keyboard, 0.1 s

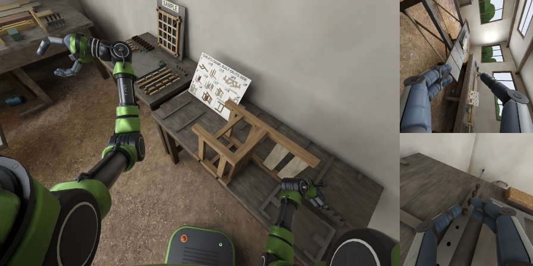R 583 834 186, 76 51 -41, -33 -26 -91, 18, tips 0 -18 146, 12 17 147, -12 17 146. L -517 338 537, -92 27 -28, -32 -93 17, 51, tips 0 35 145, 12 -34 146, -12 -34 147. Base. Head 8 55. Camera 1700, 0 82 57, 100 0 0

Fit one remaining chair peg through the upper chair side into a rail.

R> d1 r1 i3 j1 x1
